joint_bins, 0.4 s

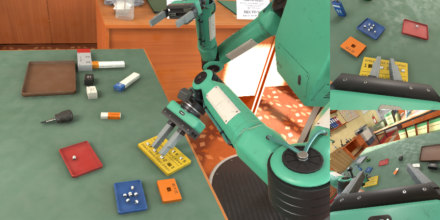R joints 32 23 -13 134 -129 76 22, 547 -104 265, 66 70 -27, 64 -72 -28, 110. L joints 74 44 -94 124 -150 105 113, 559 243 43, 59 42 -69, 58 -82 0, 22. Torso joints 473. Camera 633 820 568, -10 -82 -57, -99 6 10

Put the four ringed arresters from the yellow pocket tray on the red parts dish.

129 128 128 128 128 128 128 255 133 128 119 132 130 127 136 51 127
